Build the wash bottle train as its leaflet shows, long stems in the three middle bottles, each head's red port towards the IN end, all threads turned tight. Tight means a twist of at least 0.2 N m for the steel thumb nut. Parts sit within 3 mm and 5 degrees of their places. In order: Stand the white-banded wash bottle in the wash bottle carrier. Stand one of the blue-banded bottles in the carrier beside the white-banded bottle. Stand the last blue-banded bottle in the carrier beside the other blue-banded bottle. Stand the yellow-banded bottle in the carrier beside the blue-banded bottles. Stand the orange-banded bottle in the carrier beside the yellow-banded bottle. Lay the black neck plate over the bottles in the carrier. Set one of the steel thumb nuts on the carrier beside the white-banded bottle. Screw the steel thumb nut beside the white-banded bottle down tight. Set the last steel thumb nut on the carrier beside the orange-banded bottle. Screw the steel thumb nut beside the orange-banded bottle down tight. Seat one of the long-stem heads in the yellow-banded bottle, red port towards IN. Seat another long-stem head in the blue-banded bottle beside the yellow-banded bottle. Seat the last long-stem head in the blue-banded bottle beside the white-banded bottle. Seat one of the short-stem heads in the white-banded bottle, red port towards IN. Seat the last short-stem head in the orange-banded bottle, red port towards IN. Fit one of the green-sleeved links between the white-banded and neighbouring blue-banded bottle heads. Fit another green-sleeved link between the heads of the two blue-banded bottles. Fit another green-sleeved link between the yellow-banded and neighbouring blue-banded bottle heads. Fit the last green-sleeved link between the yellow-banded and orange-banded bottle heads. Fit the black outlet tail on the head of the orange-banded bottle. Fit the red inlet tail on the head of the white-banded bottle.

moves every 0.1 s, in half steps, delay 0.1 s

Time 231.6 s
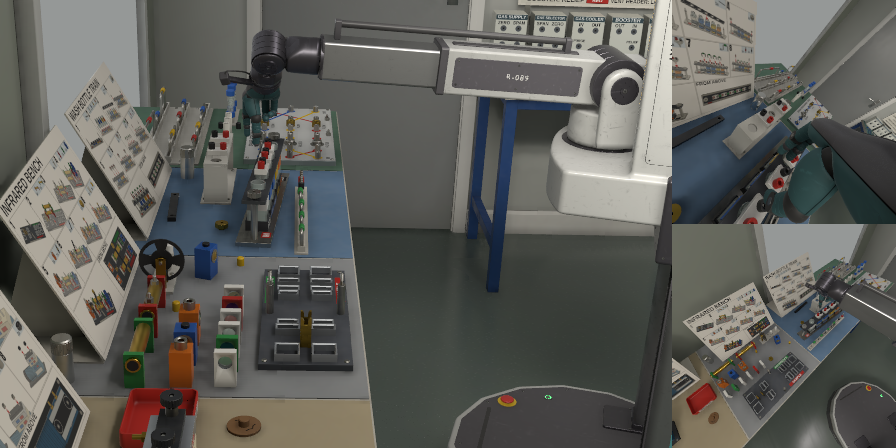C522 R460663780501600499474501596050t515515622i524580623m506580623r491531578l482532569e495615754

R465502582499438503500
R465502582501438502500
R465504582501438502500
R465504582499436503500
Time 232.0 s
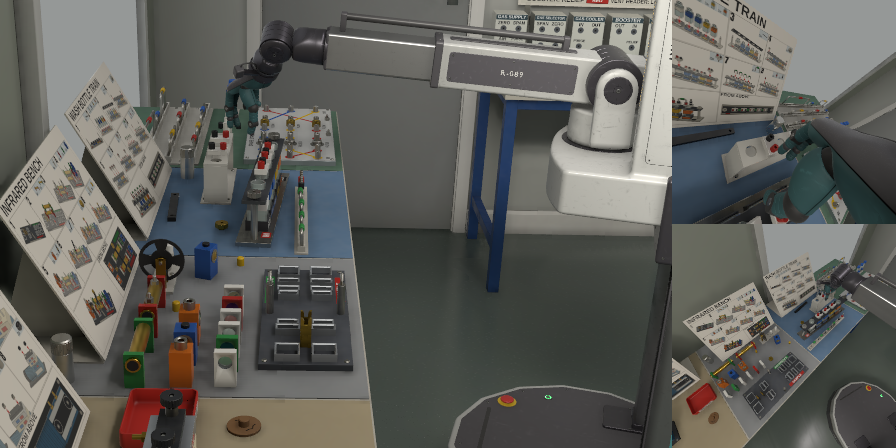C522 R453663797501600500434501575050t515515622i524580623m506580623r491532579l482532570e499615774

R465502582498438501500
R465502582498438501500
R465502582499438503500
R465504582499438503500
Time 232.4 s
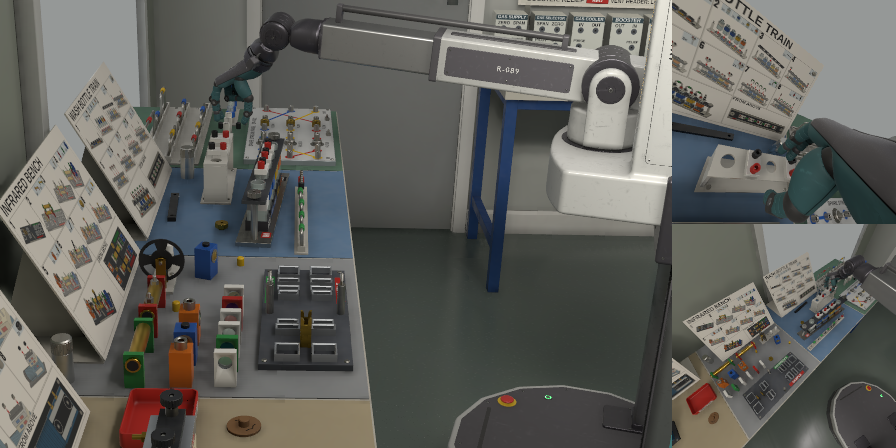C522 R446664814501600500408501538050t515515622i524580623m506580623r491532579l482532570e497615797

R466512577499442503500
R471524569498450501500
R479532549498468501500
R490536525
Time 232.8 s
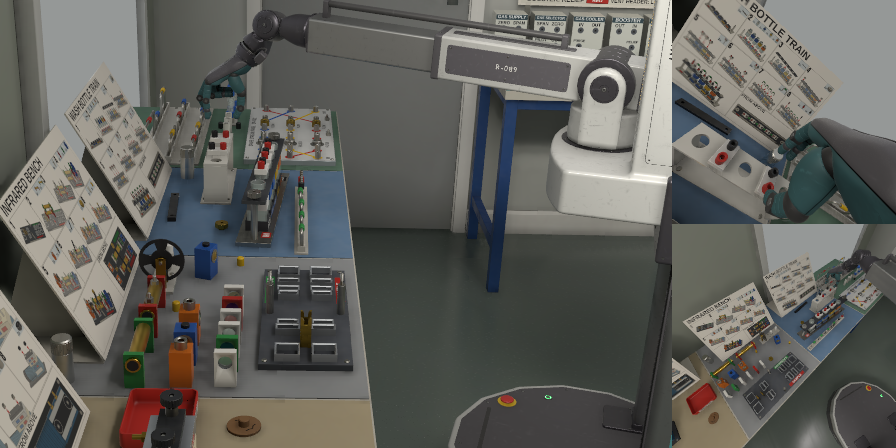C522 R439667829501600500400501500050t515515622i524580623m506580623r491532579l482532570e491618821

R497526507500498500500
R499510503
hold
hold
R500514500501500502500
